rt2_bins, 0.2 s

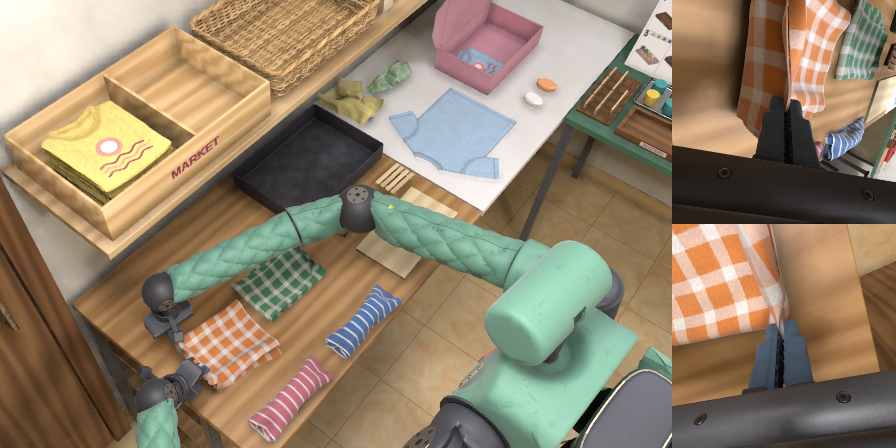R 815 315 875, 1 1 -100, 11 99 1, 4. L 679 334 891, 20 -69 -70, -4 -71 70, 3. Base. Camera -25 700 2474, 39 -46 -80, -73 -68 4

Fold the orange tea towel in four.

0 126 118 135 131 128 130 255 127 117 135 154 127 128 247 128 128 128
